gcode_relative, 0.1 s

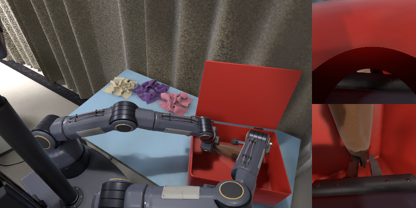R 645 -483 42, 45 -15 -88, 83 43 35, 24. L 553 -301 40, 41 -15 -90, 88 31 35, 24. Base. Camera -23 -434 868, 53 45 -72, 65 -76 0

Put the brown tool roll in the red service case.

T1 G91 G1 X-3.0 Y0.5 Z7.3 A-0.1 B0.4 C0.0 S24.1
T2 G91 G1 X-3.1 Y-0.3 Z6.9 A-0.3 B0.1 C0.0 S24.1
